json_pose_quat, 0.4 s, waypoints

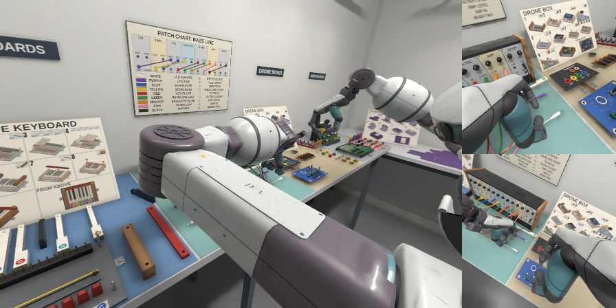R 624 -441 234, -22 16 -96, 97 10 -21, 8, tips 24 38 133, 26 78 135, 9 54 93. L 722 -264 51, -11 -33 -94, -98 17 5, 8, tips 24 -38 133, 26 -79 135, 9 -55 92. Base. Camera 226 441 450, 70 -62 -36, -64 -76 7
{"right": {"position": [0.624, -0.441, 0.234], "rotation": [0.138, -0.670, -0.729, 0.017], "gripper": 0.008, "thumb": [0.024, 0.038, 0.133], "index": [0.026, 0.078, 0.135], "middle": [0.009, 0.054, 0.093]}, "left": {"position": [0.722, -0.264, 0.051], "rotation": [0.151, 0.637, -0.751, 0.092], "gripper": 0.008, "thumb": [0.024, -0.038, 0.133], "index": [0.026, -0.079, 0.135], "middle": [0.009, -0.055, 0.092]}, "base": [0.000, 0.000, 0.000]}

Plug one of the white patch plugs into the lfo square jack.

{"right": {"gripper": 0.007, "index": [0.026, 0.079, 0.135], "middle": [0.009, 0.054, 0.092]}, "left": {"position": [0.719, -0.306, 0.032], "rotation": [0.146, 0.636, -0.752, 0.096], "middle": [0.009, -0.055, 0.093]}}
